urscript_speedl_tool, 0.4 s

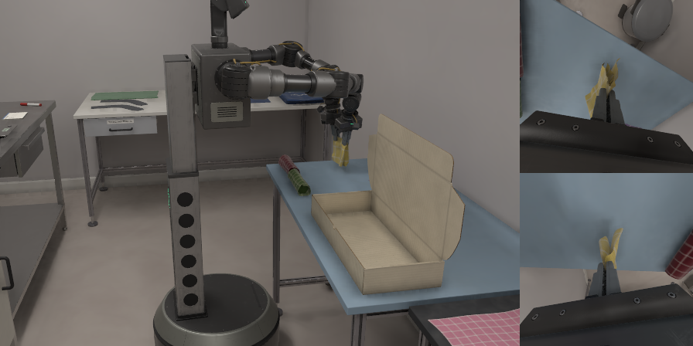R 371 644 2184, -3 95 30, -91 9 -40, 3. L 342 645 2253, 15 98 -13, 91 -8 40, 3. Base. Camera 776, 0 34 94, 100 1 0

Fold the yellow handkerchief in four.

speedl(in_tool([-0.033, -0.025, 0.013, 0.24, 0.04, 0.45]), a=5) # right
rq_move(246) # right
speedl(in_tool([0.032, 0.061, 0.002, -0.01, -0.04, 0.50]), a=5) # left
rq_move(246) # left
set_base([0.000, 0.000, 0.000])
